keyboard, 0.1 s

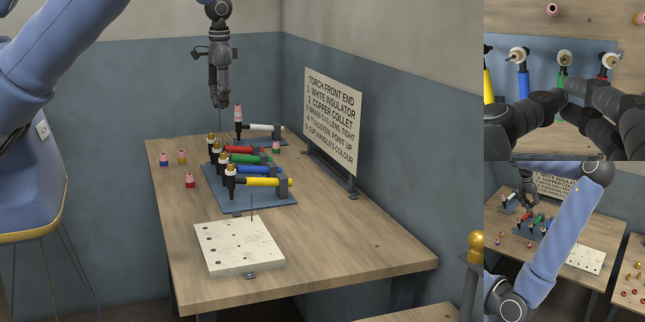R -68 354 1359, -1 100 1, -25 -1 97, 0, tips 0 -7 176, 15 9 178, -15 6 177. Base. Camera 611, -1 37 93, 100 2 0

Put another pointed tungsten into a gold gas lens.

-
